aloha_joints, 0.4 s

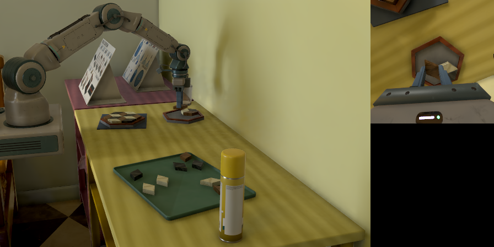R joints -29 58 -11 65 11 58 38, 663 259 67, 0 1 -100, 36 93 1, 32. Torso joints 523. Base. Camera 182 -1650 592, 24 92 -30, 97 -26 0
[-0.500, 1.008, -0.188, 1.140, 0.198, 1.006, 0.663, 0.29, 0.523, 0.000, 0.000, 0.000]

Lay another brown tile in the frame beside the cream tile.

[-0.567, 1.154, -0.216, 0.872, 0.228, 1.126, 0.897, 0.00, 0.523, 0.000, 0.000, 0.000]
